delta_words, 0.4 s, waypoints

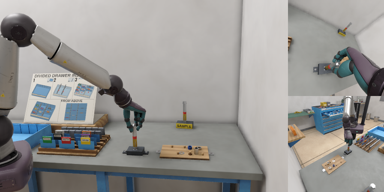R -60 358 999, 0 100 0, 66 0 75, 15, tips 15 33 124, 24 62 125, 6 64 125, -10 43 56, -22 42 51. Base. Camera 473, -1 21 98, 100 4 0

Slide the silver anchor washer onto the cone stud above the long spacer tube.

R right 0 open 5t500497500i500503501m500501501r500499504l501497507 B500500500
